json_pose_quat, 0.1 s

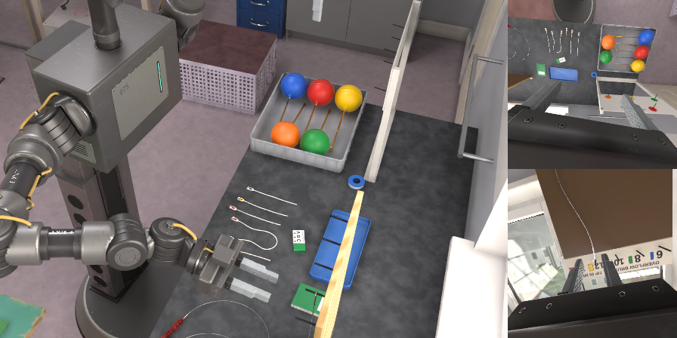R 693 -374 1292, 98 13 -17, -14 99 0, 33. L 479 349 1441, 0 0 -100, 0 100 0, 110. Base. Camera 946 -923 2234, -32 61 -72, 88 48 1
{"right": {"position": [0.693, -0.374, 1.292], "rotation": [0.644, -0.052, 0.762, 0.044], "gripper": 0.033}, "left": {"position": [0.479, 0.349, 1.441], "rotation": [0.000, 0.000, -1.000, 0.000], "gripper": 0.110}, "base": [0.000, 0.000, 0.000]}

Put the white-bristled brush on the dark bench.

{"right": {"position": [0.703, -0.373, 1.292], "gripper": 0.024}, "left": {"position": [0.479, 0.349, 1.442]}}
